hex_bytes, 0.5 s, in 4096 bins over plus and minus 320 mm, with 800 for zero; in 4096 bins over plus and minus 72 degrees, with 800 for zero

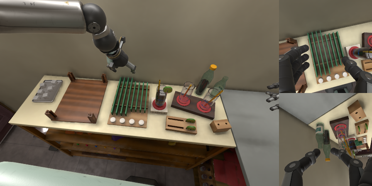R 608 483 390, -55 72 43, -62 0 -79, 23, tips 0 -21 145, 23 102 129, 0 20 147, -23 101 130. L -76 453 505, 17 90 39, 92 0 -39, 78, tips 0 48 145, 23 -47 147, 0 -47 147, -23 -46 146. Base. Head 8 52. Camera 721, 0 79 61, 100 0 0

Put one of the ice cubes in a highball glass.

7F1807803800800800D038008008008008008008008008008008008007FA7F27FF7FF8018006118008008008008008008008008008008008007FF7FD801800800
